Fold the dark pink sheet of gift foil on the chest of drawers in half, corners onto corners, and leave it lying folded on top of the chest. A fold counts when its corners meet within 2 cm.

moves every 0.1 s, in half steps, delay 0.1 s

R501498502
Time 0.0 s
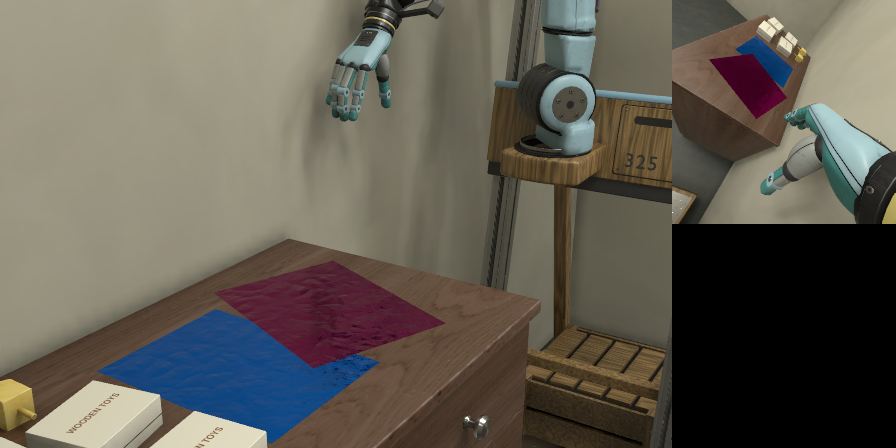C519 R510581635500600500443500418096t515488623i521606624m504606625r487607622l472604602e602477668

Rm500498500
Ri498500500m500481499r500489501l500498501
Ri496500500m500456485r500458494l502476507
Ri495500500m502446462r502437467l506446496
Rm502461457r503452448l507440467
Ri498500500m502485471l505464455
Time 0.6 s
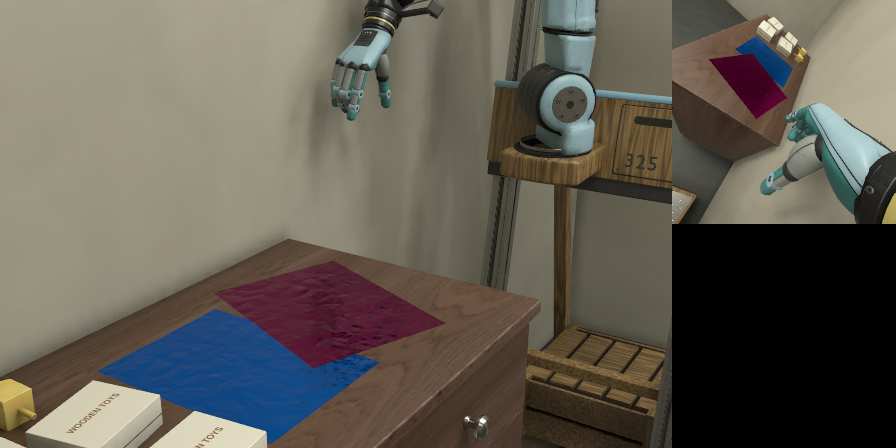C519 R510581635500600500443500418079t515488623i517606624m504559607r488559612l475574609e602477668

Rm501496488l501491467
Rm500499494l500501486
Rm500500496r500500498l500501496
Rr500501496l500501497
hold
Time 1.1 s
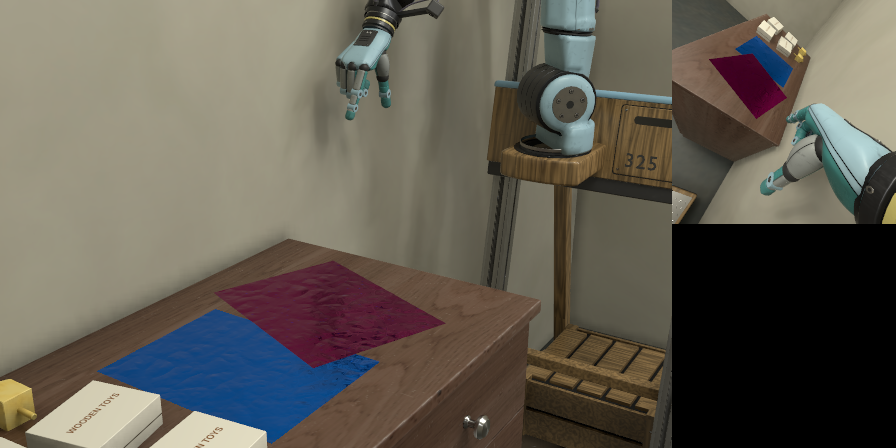C519 R510581635500600500443500418072t515488623i515606624m506543575r490540570l479538562e602477668

Rr500500498e501500489
hold
Re501500483
hold
Re501500486
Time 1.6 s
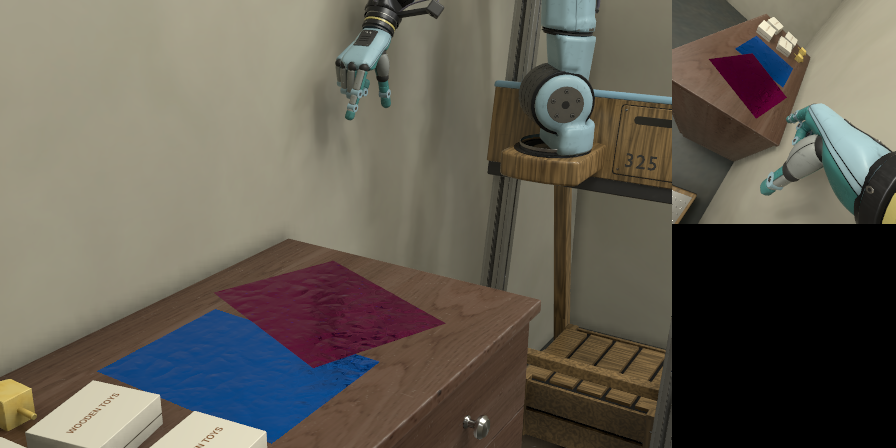C519 R510581635500600500443500418072t515488623i515606624m506544575r490540567l478539560e603477666

hold
Re500500484
hold
Re501500483
hold
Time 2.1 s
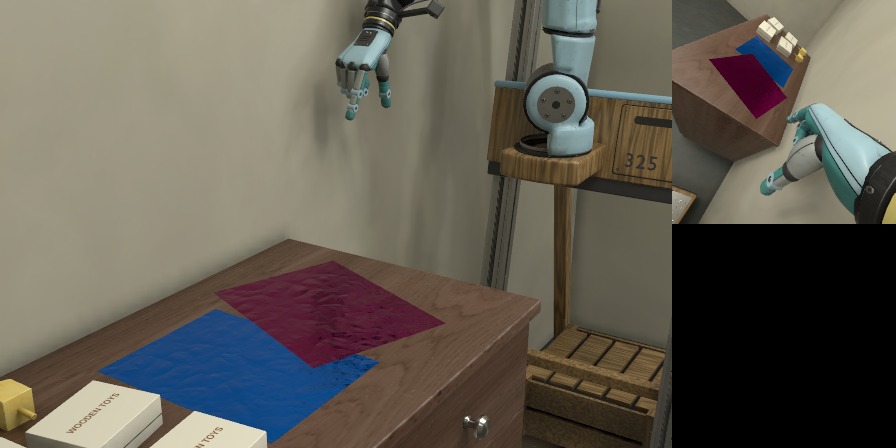C519 R510580635500600500443500418072t515488623i515606624m506544575r490540567l478539560e603477663

Re500502482
hold
R502498499t500501500e500502479
R499508477500512503500t500504501i500496501
R495520444500526506500t500507501i500493501
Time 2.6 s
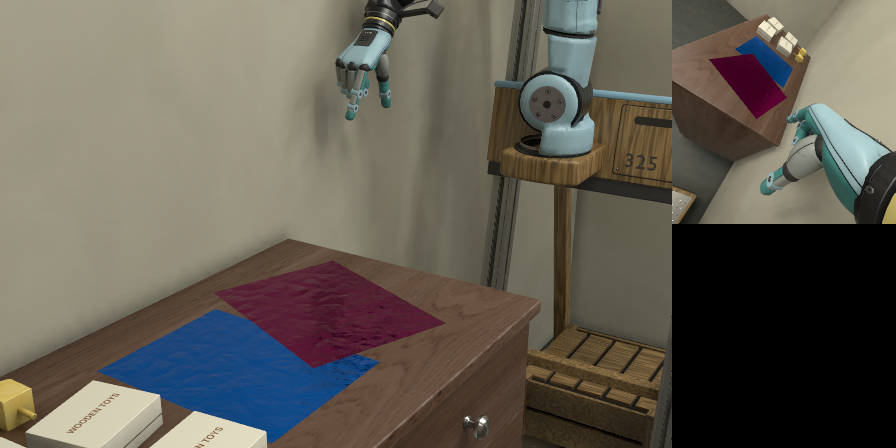C519 R510581635500600500443500418071t515488623i515606624m506544575r490540567l478539560e603478660

R492532417499540508500t500509501i500491501
R492536404498546510500t500510500i500491500
R492538404498548510500t500510500i500490500
R493538406498546513500t500510500i500490500
R492538404498546513500t500510500i500490500
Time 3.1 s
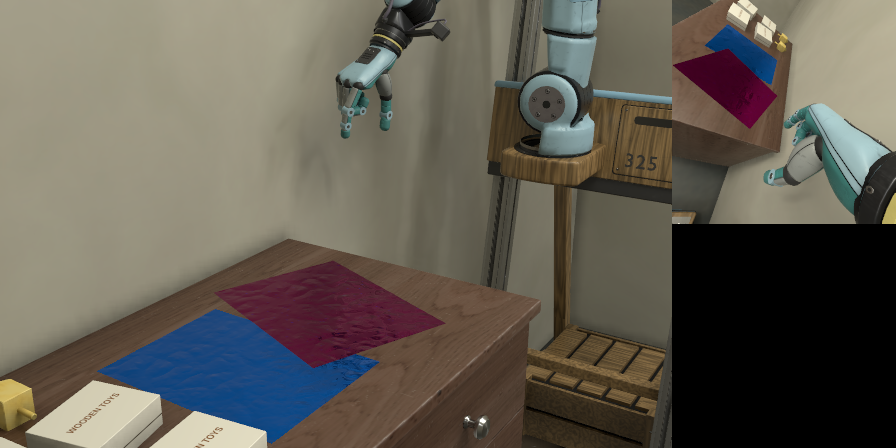C519 R508587619495600500424496436050t515502624i515591625m506544575r490540567l478539560e602478659

R494538403499546511500t500511500i500490500e389506534
R492538401498548510500t500511500i500490500e350518536
R492538401498548510500t500509500i500495500
R492542401498548513500t500502500i500495500
R492544401499546511500t500502500
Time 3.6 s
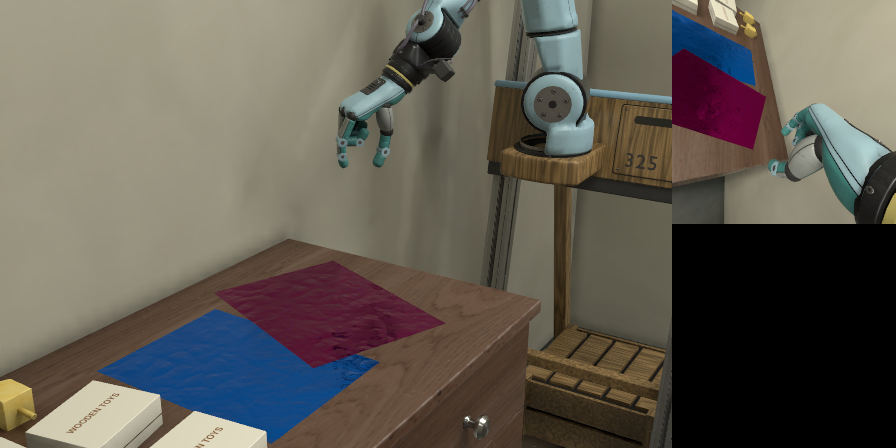C519 R506596599488599501407489466027t515518624i515576625m506544575r490540567l478539560e577480665

R492546401499546511500t500502500i500496500m500500499r500500499
R491548403499548511500t501514498i501486498m500500497r500500497l501500498
R492550401499548511500t500501500i499500500m500499500r500500499l501500500
R492550401499548511500m500500501r500500501e410594369
R492550401499546511500i499507501l500500501e428598367
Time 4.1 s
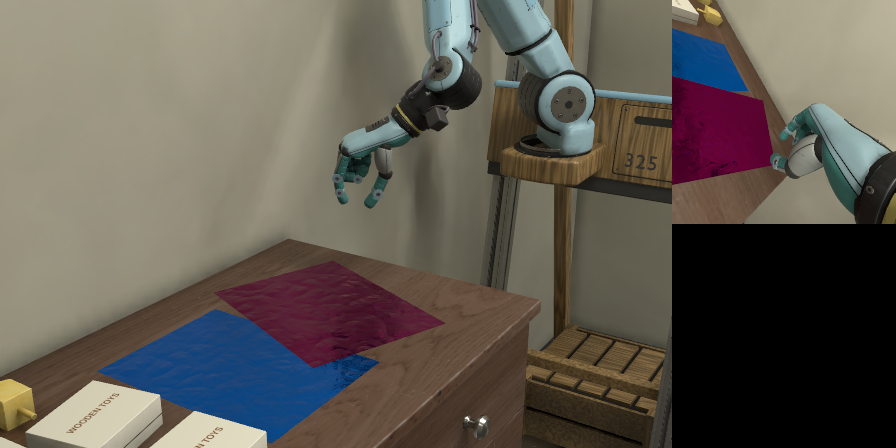C519 R504606577482598505402482500013t516526624i516566624m506543573r490540565l479539558e545496648

R491552403499546511500e445600368
R491552403499546511500e462604366
R491552403499548511500
R491552403499548511500
R491554403498546510500
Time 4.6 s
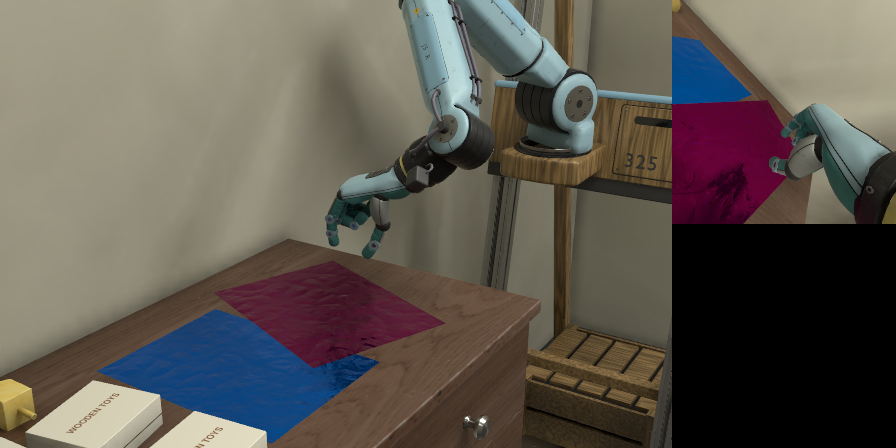C519 R501617556477597512410475534023t515521624i515573625m506544574r490540566l479539559e534517619

R493544424499536508500
hold
R500506487500508503500
hold
hold
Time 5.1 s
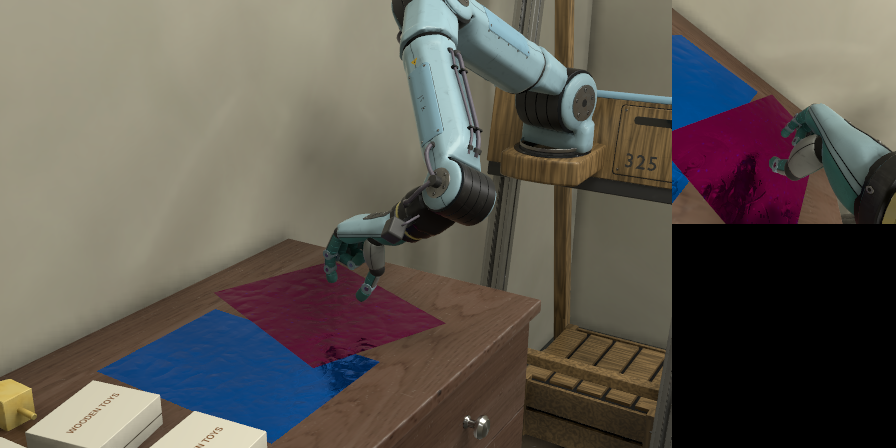C519 R500625542476595517422470554023t515521624i515573625m506544574r490540566l479539559e535534601

hold
hold
R501496502
R501494502
hold
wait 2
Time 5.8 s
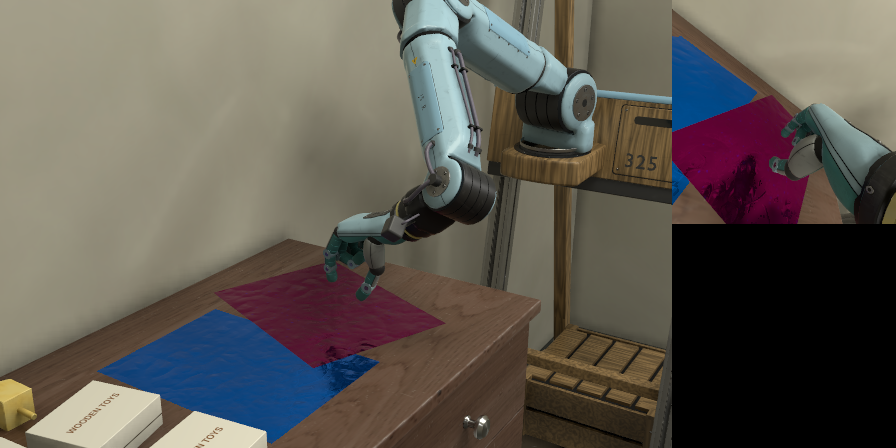C519 R500625542476596517422470555023t515521624i515573625m506544574r490540566l479539559e535533601

R503518500e492516497
R505538496e488532489
R505548496
R505540496
R503522500
R503510500
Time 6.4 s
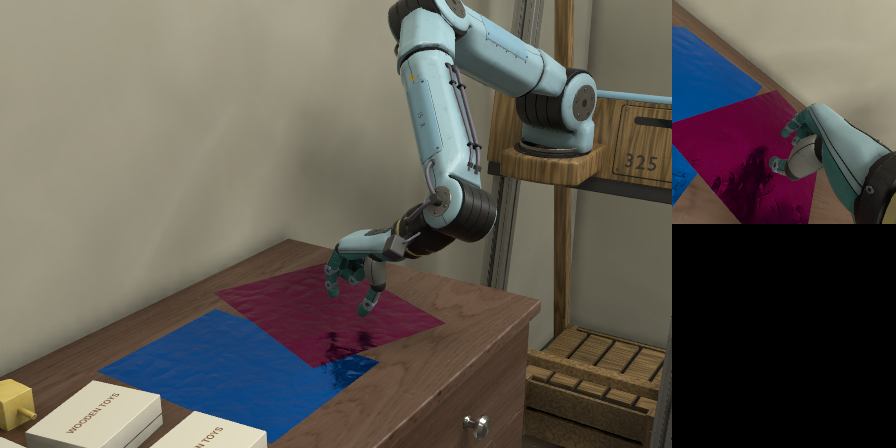C519 R500632541476596517422470555023t515521624i515573625m506544574r490540566l479539559e533538599

hold
hold
hold
R526498496
R550498491
R573498487
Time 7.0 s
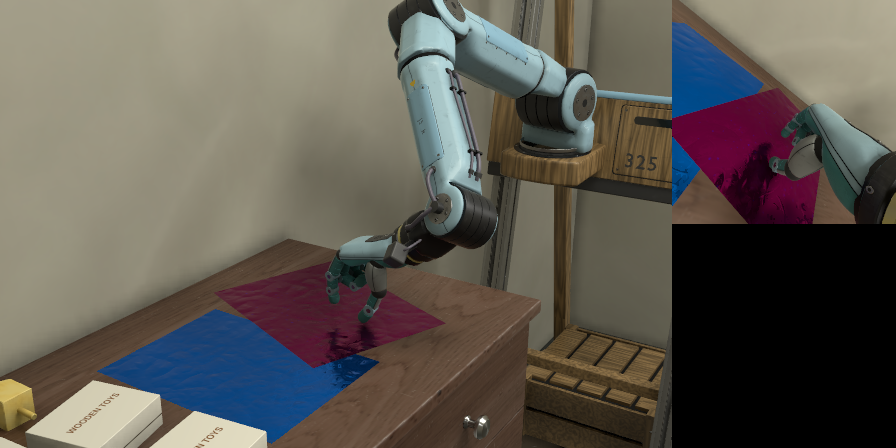C519 R501634541476596517422470555023t515521624i515573625m506544574r490540566l479539560e533539598

R581498487e527496477
R590498486e527498477
R595498485e539494469
R595498485e554486465
R592498485e560482465
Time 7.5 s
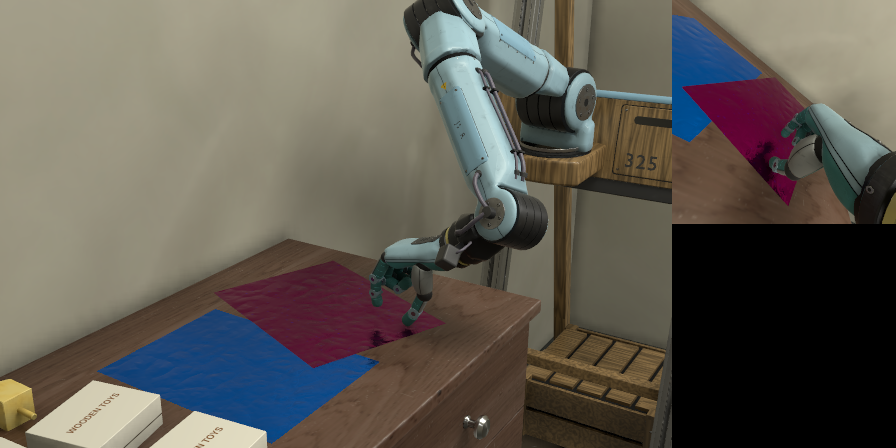C519 R519634538476596517422471555023t515521624i515573625m506544574r490540566l479539560e540538593

R585498485e562482465
R579498488e558486469
R569496488e549490474
R559496492e544488481
R540486495e538482489
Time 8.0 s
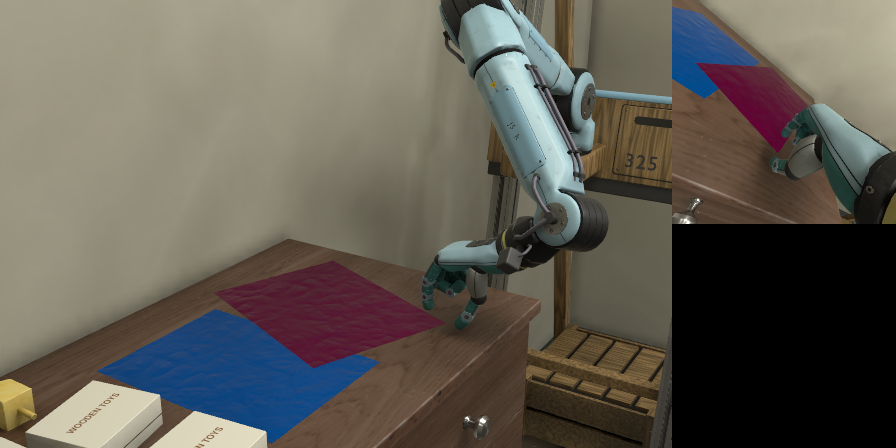C519 R537634535476596517422470554023t515521624i515573625m506544574r490540566l479539559e552535586

R525476495e539476493
R525472474502504506500e557492475
R537474448508508512500e588516449
R562486428513510521500e625544425
R579496423516510525500e647568417
